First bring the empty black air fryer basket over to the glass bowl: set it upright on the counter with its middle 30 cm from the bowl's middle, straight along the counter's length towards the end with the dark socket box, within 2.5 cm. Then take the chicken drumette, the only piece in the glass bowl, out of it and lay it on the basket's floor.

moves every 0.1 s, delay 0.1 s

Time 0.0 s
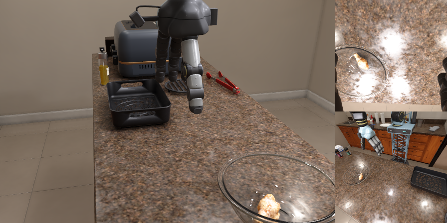C524 R505555406500600500477500597152t500408676i530590678m500590678r470590678e414430361

hold
R498500503500501500500t500503500i500497500m500497500r500497500
R496501507501503499500t500507500i500493500m500493500r500493500
R491504515502506499500t500510500i500490500m500490500r500490500
R485506524503509498500t500511500i500489500m500489500r500489500
R481508534504512497500t500509499i500490499m500490499r500490499
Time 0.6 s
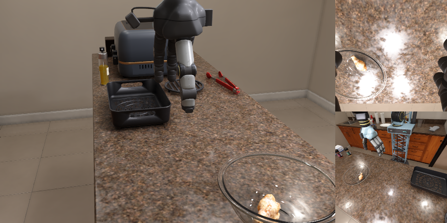C524 R502557411501600502483498599142t500416677i530581679m500581679r470581679e413429362

R476509541505515497500t500508499i500489499m500489499r500489499
R474510545506517497500t500506499i500489499m500489499r500489499
R473510545506517496500t500506500i500489500m500489500r500489500
R473511545506517496500t500507500i500489500m500489500r500489500
R473510546506517496500t500508500i500489500m500489500r500489500
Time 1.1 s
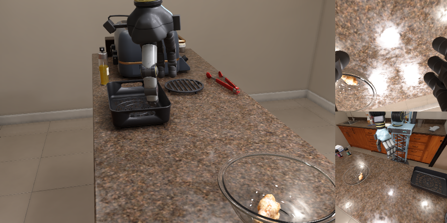C524 R487562435510599511515488598113t500427676i530563678m500563678r470563678e405424373

R474510545506516496500t500509500i500489500m500489500r500489500
R474510544505516497500t500510499i500488500m500488500r500488500
R475510542505516497500t500510500i500488501m500488501r500488501e489498525
R476509541505515496500t500510500i500488500m500488500r500488500e492500520
R477509540505514496500t500510500i500488500m500488500r500488500e495501518
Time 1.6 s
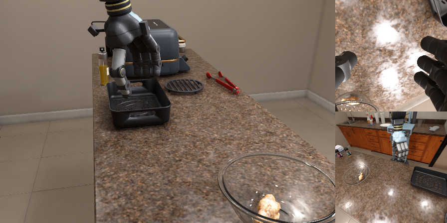C524 R474568458520597516543477588083t500440676i530546678m500546678r470546678e398423386

R477509539505514497500t500511500i500488500m500488500r500488500e495502520
R478509538505515497500t500510500i500488500m500488500r500488500e494503522
R479508537505514497500t500511500i500489500m500489500r500489500e493503524
R479508537505514497500t500511500i500495500m500495500r500495500e492504526
R479509537505514497500t500512500i500496500m500496500r500496500e491505528
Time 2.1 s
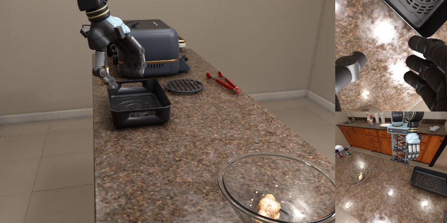C524 R462572477528594518560468573055t500452676i530531678m500531678r470531678e396424396

R479509537505514497500t500512500e491506529
R479508537505514496500t500512500e491507529
R479508536505514496500t500504499i500497499m500497499r500497499e493509528
R478509538505514497500t500501500i500499500m500499500r500499500e496511528
R477508540505515497500t500502500e498513528
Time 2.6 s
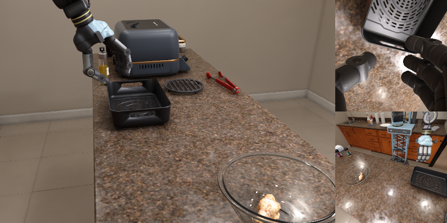C524 R451577496538591517575459553039t500466676i530528678m500528678r470528678e391428411

R476509542505516496500t500505499i500499500m500499500r500499500e494515534
R476509542505515496500t500501500i500501500m500501500r500501500
R478508538505514497500t500502500
R483507530504511497500t500505499i500498499m500498499r500498499
R488505520503507498500t500500501i500501500m500501500r500501500
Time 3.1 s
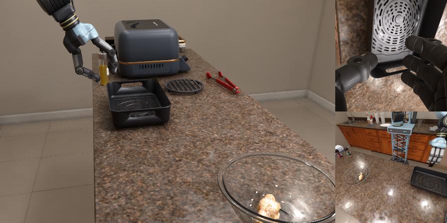C524 R437582518547587513583451526036t500468675i530528678m500528678r470528678e385437431

R493502511502504499500t500501500i500499500m500499500r500499500
R497500504i500501501m500501501r500501501
hold
hold
R500502500501500498500
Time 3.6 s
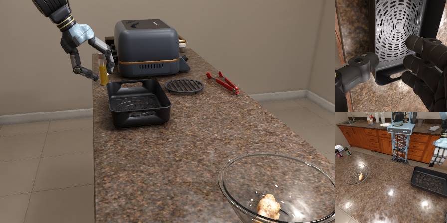C524 R435582521548587512584450522036t500469676i530528678m500528678r470528678e384439434

R501504502501501496500
R502509504501501493500
R503513506502501490500
R503516506503501486500
R502518506503501485500
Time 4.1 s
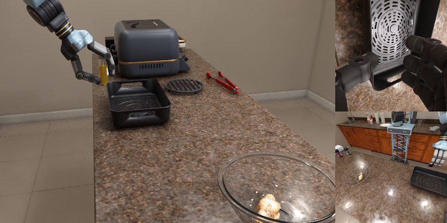C524 R437587523558580514578440519036t500469676i530528678m500528678r470528678e378441440

R502522506503501489500
R502526504502500494500
R502529501501500497500
R500531500
R500531500
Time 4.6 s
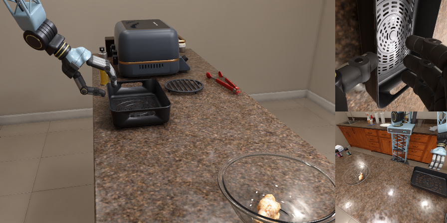C524 R438600525569571516569430516036t500469676i530528678m500528678r470528678e371452453

R501529500
R501523500
R501517500
R501513500
R501510500
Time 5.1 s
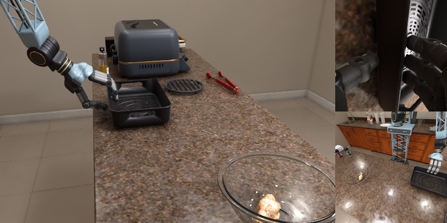C524 R438613525569571516569429516036t500469676i530528678m500528678r470528678e372462461

R500506499
hold
hold
Rt500501501i500498500m500498500r500498500
Rt500504501i500495500m500495500r500495500
Rt500504500i500495500m500495500r500495500
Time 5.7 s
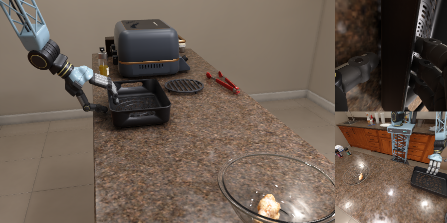C524 R438615525569571516569429516035t500470676i530528678m500528678r470528678e372464462

Rt500506500i500495500m500495500r500495500
Rt500506500i500494500m500494500r500494500
R500500500i500495500m500495500r500495500
Rt500505500i500494500m500494500r500494500
Rt500506500i500494500m500494500r500494500
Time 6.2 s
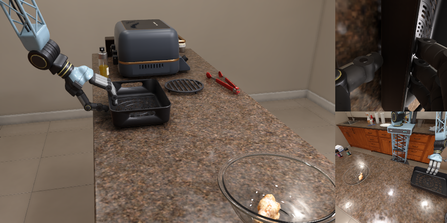C524 R438615525569571516569429516019t500477676i530520678m500520678r470520678e372464462

Rt500506500i500494500m500494500r500494500
Rt500506500i500494500m500494500r500494500
Rt500506500i500494500m500494500r500494500
Rt500501500i500494500m500494500r500494500
Ri500497499m500499499r500499499
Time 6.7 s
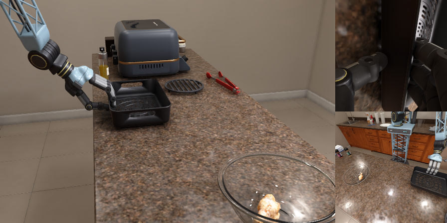C524 R438615525569571516569429516006t500483677i530512679m500512679r470512679e372464462

Rt500511495i500495497m500495497r500494497
Rt500522490i500491495m500490495r500490495
Rt500529485i500487494m500486494r500486494
Rt500526487i500486494m500486494r500485494
Rm500485494
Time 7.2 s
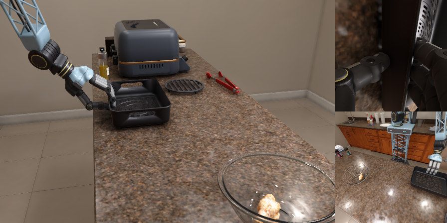C524 R438615525568571516569430516001t500487675i530511678m500511678r470511678e372464462

Rt500522488r500485493
hold
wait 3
R501498500
hold
hold
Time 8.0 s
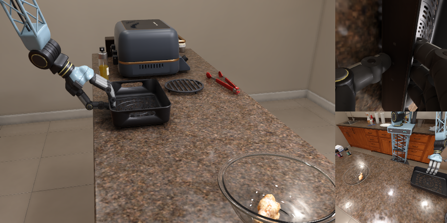C524 R439615525568572516570430516000t500488674i530511678m500511678r470511678e373463462

hold
R499493499
R500486499t500521490i500485493m500485493r500485493
R503475495
R509469489
R520472478
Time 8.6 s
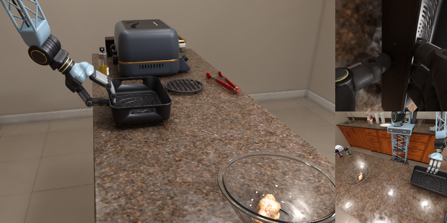C524 R440608524568572516570431516000t500488674i530511678m500511678r470511678e373457457

R531482467500500498500
R537492460
R538497459
R537499459
R538498460500500497500
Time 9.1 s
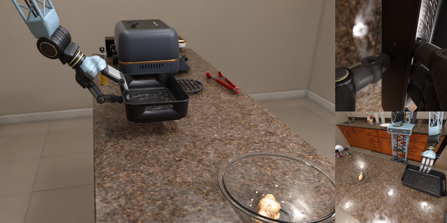C524 R455603509568572516570431516000t500488674i530510678m500511678r470511678e379451449

R538498459
R538498459501499497500
R537499459
R537499460
R537498460500500498500e528499476
